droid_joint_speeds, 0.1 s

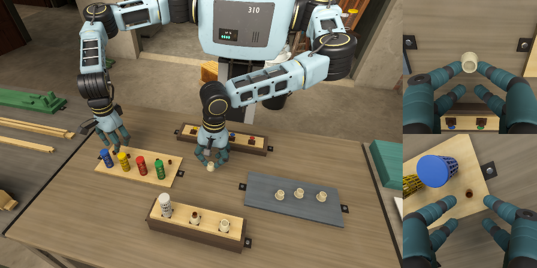R joints 84 61 -98 90 -93 77 -37, 501 -340 49, 0 0 -100, -39 -92 0, 34, tips 19 -25 131, 19 25 131, -19 25 131, -19 -25 131. L joints 88 8 -102 74 -88 77 -24, 500 -11 58, 1 0 -100, 1 -100 0, 15, tips 19 15 131, 19 -16 131, -19 -13 130, -19 14 130. Torso joints 670. Base. Camera 946 75 598, -70 -19 -69, -25 97 -1

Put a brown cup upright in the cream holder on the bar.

[0.00, -0.01, 0.00, -0.01, 0.00, 0.00, 0.00, 0.69, 0.000, 0.000, 0.000, 0.000, 0.000, 0.000, 0.000, 0.000, 0.000, 0.000, 0.000, 0.000, 0.07, -0.29, 0.03, 0.56, -0.05, 0.03, 0.85, 1.00, 0.000, 0.000, 0.000, 0.000, 0.000, 0.000, 0.000, 0.000, 0.000, 0.000, 0.000, 0.000, 0.000, 0.000, 0.000, 0.00]
